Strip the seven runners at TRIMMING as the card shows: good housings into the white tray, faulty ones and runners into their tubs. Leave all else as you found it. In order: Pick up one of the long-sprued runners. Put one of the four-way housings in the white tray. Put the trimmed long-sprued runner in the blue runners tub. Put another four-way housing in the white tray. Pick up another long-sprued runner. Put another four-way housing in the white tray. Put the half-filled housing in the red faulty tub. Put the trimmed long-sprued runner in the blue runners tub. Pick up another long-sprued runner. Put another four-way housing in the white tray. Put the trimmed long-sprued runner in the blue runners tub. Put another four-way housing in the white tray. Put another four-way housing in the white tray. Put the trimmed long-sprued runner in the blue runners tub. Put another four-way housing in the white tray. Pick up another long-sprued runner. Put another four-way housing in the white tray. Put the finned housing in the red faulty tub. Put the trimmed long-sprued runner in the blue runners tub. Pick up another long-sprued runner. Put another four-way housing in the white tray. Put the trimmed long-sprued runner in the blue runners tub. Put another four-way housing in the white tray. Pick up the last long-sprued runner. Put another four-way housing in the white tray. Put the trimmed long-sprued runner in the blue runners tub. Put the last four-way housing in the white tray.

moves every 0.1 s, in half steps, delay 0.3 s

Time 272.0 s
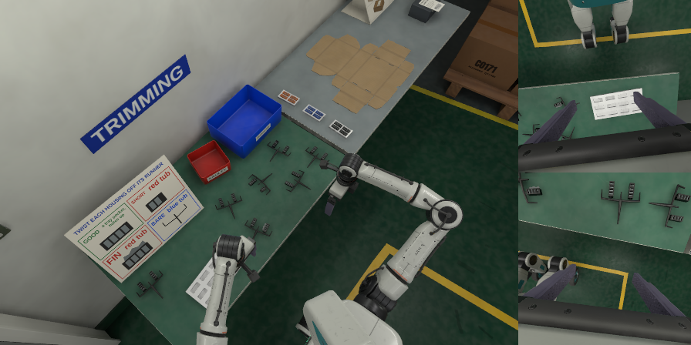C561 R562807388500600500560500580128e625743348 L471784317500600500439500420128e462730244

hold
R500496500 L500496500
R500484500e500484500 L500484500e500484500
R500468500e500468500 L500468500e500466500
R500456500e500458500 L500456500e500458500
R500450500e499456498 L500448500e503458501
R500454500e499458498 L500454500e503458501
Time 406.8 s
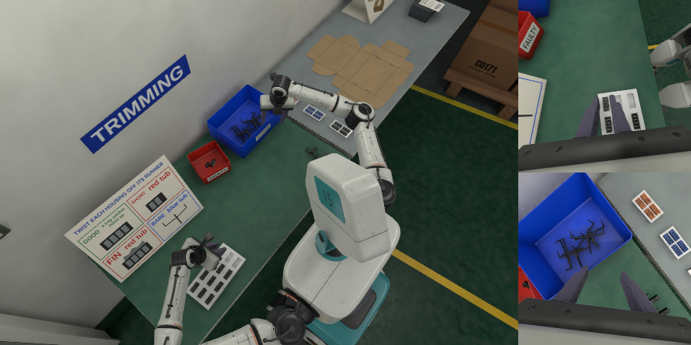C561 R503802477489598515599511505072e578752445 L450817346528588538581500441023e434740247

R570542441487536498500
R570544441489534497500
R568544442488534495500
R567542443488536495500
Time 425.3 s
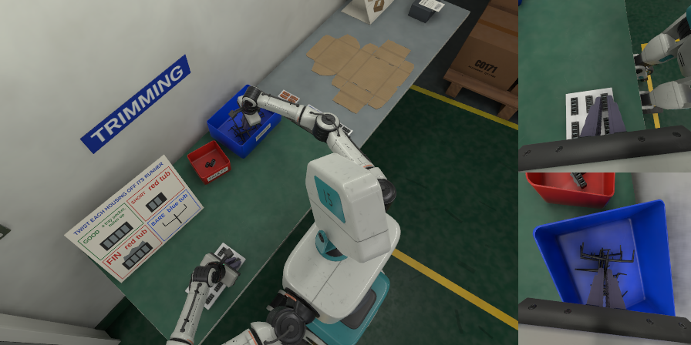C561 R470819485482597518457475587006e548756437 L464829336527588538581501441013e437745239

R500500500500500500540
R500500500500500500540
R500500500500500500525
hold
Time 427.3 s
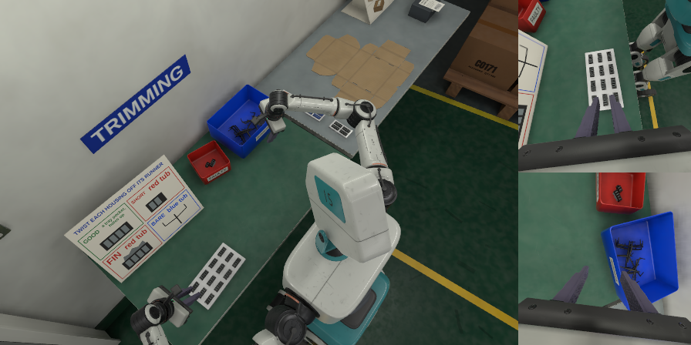C561 R494796459481596520458474587072e579749445 L430805303527588539581501442023e455752216

R500502500
hold
hold
hold
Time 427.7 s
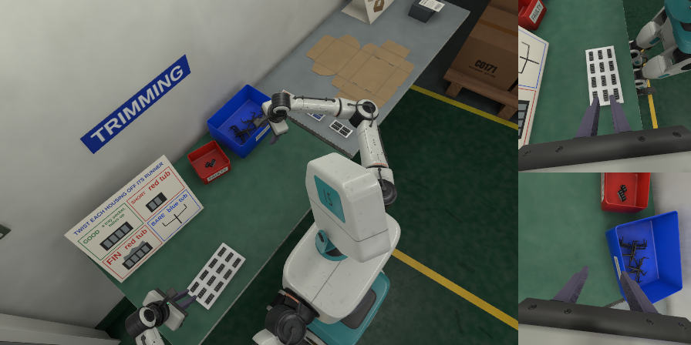C561 R496796458482597519457475587072e581749445 L429805302527588538581501441023e455752216

hold
hold
hold
hold
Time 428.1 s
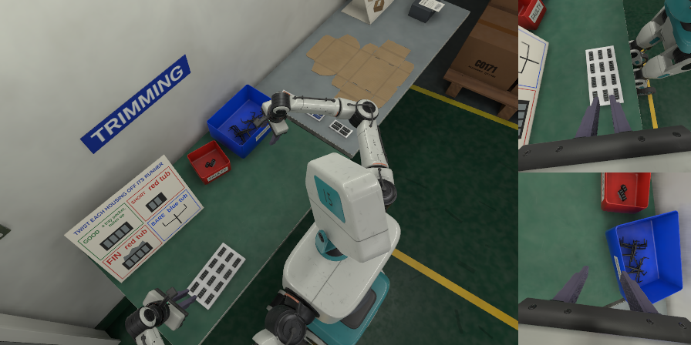C561 R496796458482597519457475587072e581749445 L429805302527588538581501441023e455752216

hold
hold
hold
hold
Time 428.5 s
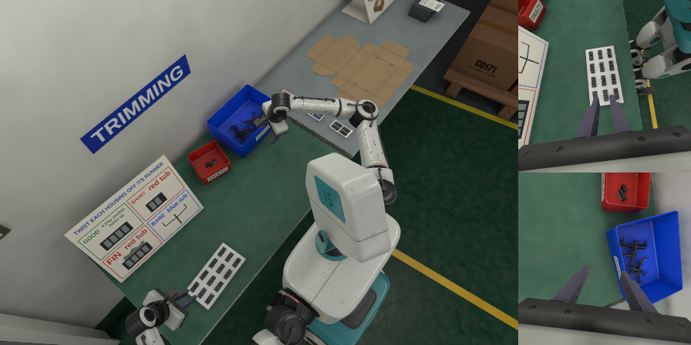C561 R496796458482597519457475587072e581749445 L429805302527588538581501441023e455752216

done
